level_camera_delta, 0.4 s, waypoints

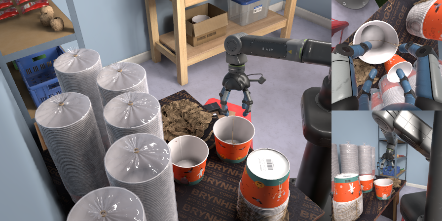R 201 836 967, -3 95 -31, -76 -23 -61, 84, tips 0 -54 147, 46 0 146, 0 46 146, -46 0 146. Camera 1072, -5 65 76, 100 8 0

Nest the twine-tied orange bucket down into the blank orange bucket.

R498539484497506499501t500503500i504500500m500504500r496500500
